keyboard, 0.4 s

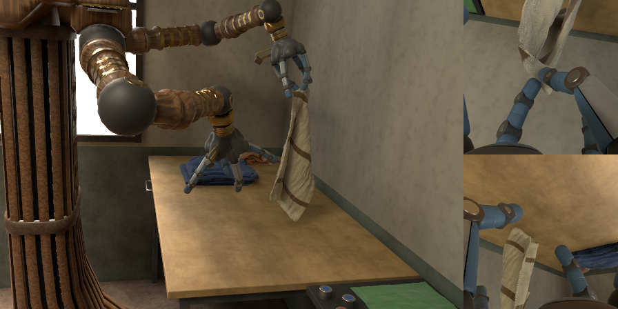R 31 427 1291, 20 91 36, -36 -27 89, 70, tips 0 -45 179, 145 0 158, 0 45 179, -146 0 157. L 254 157 1569, 45 89 -7, -78 43 45, 3, tips 0 9 179, 116 0 177, 0 -13 180, -115 0 177. Base. Camera 1484, 2 26 97, 100 -7 0

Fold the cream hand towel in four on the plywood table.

R> d16 f1 w9 i5 q4 l5 L> a2 r14 w2 q2 l2 x3
